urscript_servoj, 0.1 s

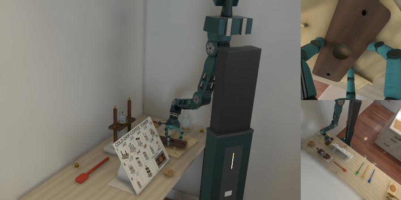R joints -11 9 61 32 -95 52, 351 110 39, 0 0 -100, 70 -71 0, 93, tips 0 -70 152, 41 24 152, -41 23 152. Torso joints 826. Base. Camera -1493 1046 1094, 86 -36 -35, -37 -93 3
servoj([-0.1863, 0.1655, 1.0675, 0.5639, -1.6535, 0.9075])
rq_move(94)
set_thumb([0.000, -0.070, 0.152])
set_index([0.041, 0.024, 0.152])
set_middle([-0.041, 0.023, 0.152])
set_torso([0.826])
set_base([0.000, 0.000, 0.0000])

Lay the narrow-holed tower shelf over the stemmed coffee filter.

servoj([-0.1792, 0.1338, 1.1759, 0.5715, -1.7188, 0.9448])
rq_move(120)
set_thumb([0.000, -0.040, 0.151])
set_index([0.027, 0.009, 0.149])
set_middle([-0.028, 0.010, 0.149])
set_base([0.000, 0.000, -0.0003])
